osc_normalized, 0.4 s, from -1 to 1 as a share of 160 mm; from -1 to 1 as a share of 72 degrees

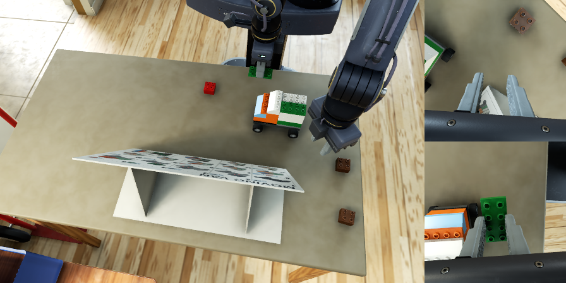R 335 72 117, 0 0 -100, -99 -13 0, 25. L 513 265 118, -1 0 -100, 75 67 -1, 30. Base. Camera 899 169 773, -42 -20 -88, -33 94 -5

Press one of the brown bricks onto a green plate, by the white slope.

[0.193, 0.408, 0.163, 0.000, -0.007, -0.009, 0.75, 0.376, 0.359, -0.170, -0.002, -0.005, 0.388, 0.46, 0.000, 0.000, 0.000]
